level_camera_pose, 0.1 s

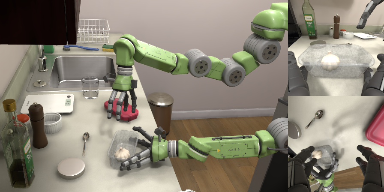R -45 573 925, -1 96 -28, 42 25 87, 110, tips 19 -63 147, 18 63 147, -18 64 147, -18 -63 147. L -17 640 789, -98 17 14, 14 0 99, 126, tips 18 101 127, 18 -103 128, -18 -80 144, -18 82 143. Camera 680, 3 47 88, 100 -7 0
R489643481499596472542525587110t500500500i500500500m500500500r500500500 L496660447402517514514500599126t500500500i500500500m500500500r500500500

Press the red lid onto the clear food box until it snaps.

R487645495503597475553520582110t500501500 Lt500501499m500517506r500485506
